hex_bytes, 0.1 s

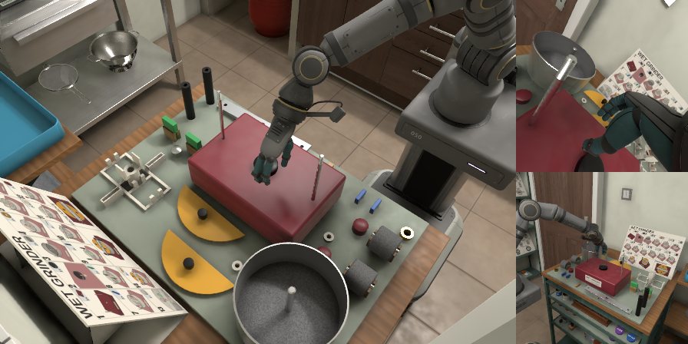R 36 660 483, 1 100 -4, -66 -2 -75, 45, tips 13 10 105, 17 67 106, 4 67 106. Base. Camera 828, 0 81 59, 100 0 0

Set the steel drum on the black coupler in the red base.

91088D7DD7AC7ED8619FA80081B800800800800800800800800800800
